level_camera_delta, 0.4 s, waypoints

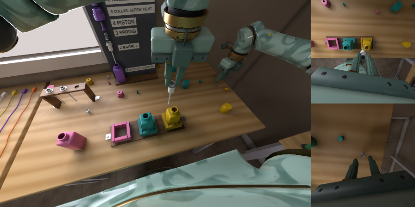R 354 386 433, -1 100 0, 88 1 48, 30. L 47 201 214, 0 100 0, 100 0 2, 17. Base. Camera 445, 0 82 57, 100 0 0

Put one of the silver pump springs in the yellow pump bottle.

R500500500 L529507492500500499497 B500500500
